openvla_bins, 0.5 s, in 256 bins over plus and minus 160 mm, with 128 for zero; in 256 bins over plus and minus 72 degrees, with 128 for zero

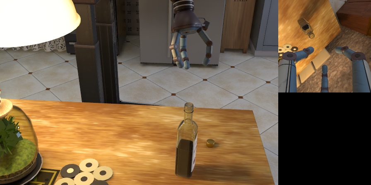R 151 -87 974, 12 99 -4, 14 -5 -99, 66, tips 0 -41 147, 36 20 147, -35 20 147. Camera 867, -2 -85 -52

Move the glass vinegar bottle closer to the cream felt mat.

129 152 142 129 128 128 119 128 128 128 128 128 128 128 128 128
